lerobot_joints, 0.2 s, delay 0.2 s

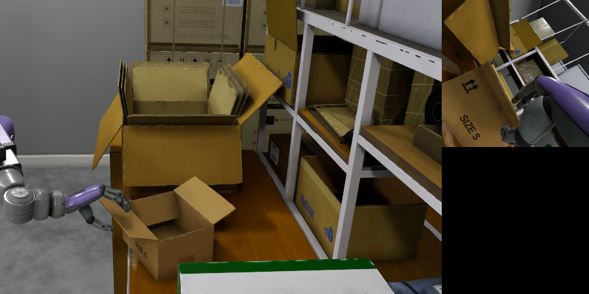R joints 61 76 46 86 -73 -126, 510 -396 145, 75 -7 -65, 60 47 64, 44, tips 15 16 122, 21 76 123, 4 73 123, -12 76 120, -28 81 107. Torso joints 690. Camera 558 -1473 766, 17 91 -37, 99 -16 6
{"j1.pos": 61.2, "j2.pos": 75.8, "j3.pos": 46.1, "j4.pos": 86.0, "j5.pos": -73.0, "j6.pos": -126.3, "grip.pos": 47, "thumb_x.pos": 15.5, "thumb_y.pos": 16.2, "thumb_z.pos": 122.3, "index_x.pos": 20.5, "index_y.pos": 76.3, "index_z.pos": 123.1, "middle_x.pos": 4.1, "middle_y.pos": 73.5, "middle_z.pos": 123.0, "ring_x.pos": -12.3, "ring_y.pos": 76.1, "ring_z.pos": 119.8, "little_x.pos": -27.7, "little_y.pos": 80.8, "little_z.pos": 106.6, "t1.pos": 690.2}

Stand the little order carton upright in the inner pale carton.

{"j1.pos": 60.1, "j2.pos": 76.6, "j3.pos": 44.7, "j4.pos": 86.0, "j5.pos": -72.0, "j6.pos": -125.4, "grip.pos": 32, "thumb_x.pos": 15.0, "thumb_y.pos": 22.3, "thumb_z.pos": 122.4, "index_x.pos": 21.3, "index_y.pos": 66.5, "index_z.pos": 123.1, "middle_x.pos": 4.2, "middle_y.pos": 65.3, "middle_z.pos": 123.0, "ring_x.pos": -12.3, "ring_y.pos": 66.4, "ring_z.pos": 119.8, "little_x.pos": -27.8, "little_y.pos": 71.8, "little_z.pos": 107.8, "t1.pos": 690.2}
